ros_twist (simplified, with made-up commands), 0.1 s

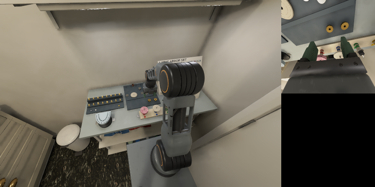R 472 -37 106, 0 0 -100, -10 -99 0, 68. Base. Camera 16 147 664, 65 -16 -75, -24 -97 0

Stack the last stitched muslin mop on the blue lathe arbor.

twist: {linear: {x: 0.157, y: 0.160, z: -0.053}, angular: {x: 0.01, y: -0.03, z: -0.15}}
gripper: {position: 0.068}
cmd_vel: {linear: {x: 0.000, y: 0.000}, angular: {z: 0.00}}
